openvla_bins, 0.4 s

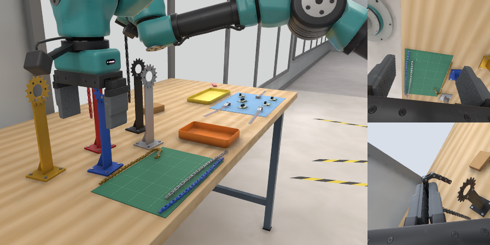R -162 -281 944, -38 4 92, 85 40 34, 5. L -149 -15 513, 0 95 31, -86 -16 48, 94. Camera 377, 1 -95 -32

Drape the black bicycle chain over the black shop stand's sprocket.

128 128 128 128 129 128 0 128 128 128 128 128 128 255
